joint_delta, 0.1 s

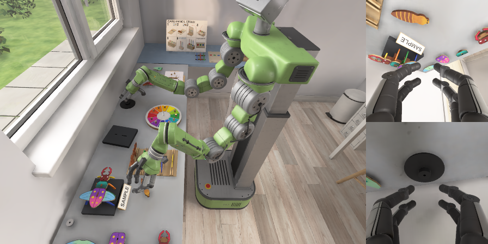R joints -1 19 33 64 142 93 77, 739 -226 78, 62 -16 -77, 25 97 0, 49, tips 18 -32 147, 18 33 146, -18 33 147, -18 -33 147. L joints 27 3 38 102 126 130 50, 529 457 154, 50 40 -77, -61 79 0, 25, tips 18 21 146, 18 -21 147, -18 -20 147, -18 20 147. Torso joints 575. Base. Camera 355 803 840, -1 -72 -70, -100 0 2

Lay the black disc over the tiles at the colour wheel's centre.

R508515467479524449521501t500500500i500501500m500500500r500500500 L500500500500500500500501t500500500i500500500m500500500r500500500 B500500500
